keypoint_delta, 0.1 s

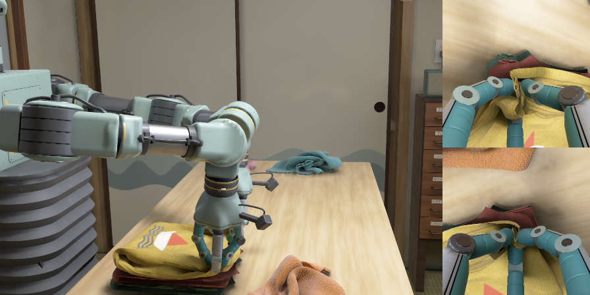R -21 411 934, -8 98 15, -88 0 -48, 4, tips 0 -11 144, 8 5 143, -9 4 143. L -2 409 1074, -13 98 -12, 65 -1 -76, 8, tips 0 13 145, 10 -3 145, -9 -7 144. Base. Camera 1290, -1 20 98, 100 3 0

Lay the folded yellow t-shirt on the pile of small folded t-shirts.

R501501500504500503495500498t500519489i478487484m523488483 L501504500503499497497499504t500480488i475512481m523515482 B500500500
